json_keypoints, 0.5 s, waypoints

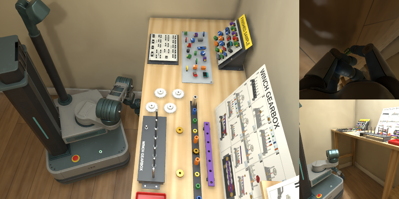R 456 -23 39, 28 -60 -75, 32 -67 67, 0, tips 0 14 139, 17 0 160, 0 -20 98, -17 0 160. Base. Camera 178 -912 1725, 17 57 -81, 96 -29 -1
{"arm": {"points": [422.3, 49.3, 128.9, 452.9, -16.5, 32.8, 459.3, -29.9, 46.1], "thumb": [0.0, 13.6, 139.4], "index": [16.7, 0.0, 159.5], "middle": [0.0, -20.4, 98.0], "ring": [-16.6, 0.0, 159.5]}, "base": [0.0, 0.0, 0.000]}

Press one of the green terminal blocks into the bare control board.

{"arm": {"points": [416.5, 62.2, 157.6, 447.0, -3.8, 61.6, 453.3, -17.3, 75.0], "thumb": [0.0, 17.8, 136.7], "index": [13.8, 0.0, 158.6], "middle": [0.0, -23.0, 97.4], "ring": [-13.7, 0.0, 158.6]}, "base": [-0.1, 0.0, 0.000]}
